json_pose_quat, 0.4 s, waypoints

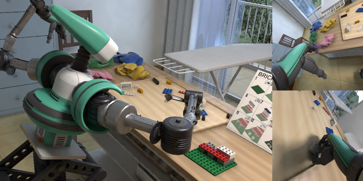R 539 -202 14, 0 1 -100, 73 69 0, 15, tips 17 25 108, 17 68 109, 6 43 74, -10 40 66, -21 39 60. L 196 471 289, -2 0 -100, -90 -43 2, 96, tips 15 12 123, 21 -106 124, 4 -106 125, -13 -107 122, -28 -104 102. Base. Camera -385 -1132 719, 52 76 -39, 84 -55 5
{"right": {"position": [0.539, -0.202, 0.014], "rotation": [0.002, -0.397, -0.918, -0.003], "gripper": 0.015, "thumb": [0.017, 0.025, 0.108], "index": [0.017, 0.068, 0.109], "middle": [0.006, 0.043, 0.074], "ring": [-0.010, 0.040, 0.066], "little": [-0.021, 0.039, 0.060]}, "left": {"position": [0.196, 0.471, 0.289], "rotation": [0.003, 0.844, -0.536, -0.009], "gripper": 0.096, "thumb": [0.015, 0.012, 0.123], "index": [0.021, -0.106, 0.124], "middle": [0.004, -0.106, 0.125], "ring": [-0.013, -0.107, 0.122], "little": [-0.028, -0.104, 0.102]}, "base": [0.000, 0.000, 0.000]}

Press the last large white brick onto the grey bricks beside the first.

{"right": {"position": [0.539, -0.202, 0.013], "gripper": 0.001, "thumb": [0.017, 0.027, 0.105], "index": [0.018, 0.061, 0.106], "middle": [0.006, 0.043, 0.071], "ring": [-0.010, 0.040, 0.063], "little": [-0.020, 0.039, 0.057]}}
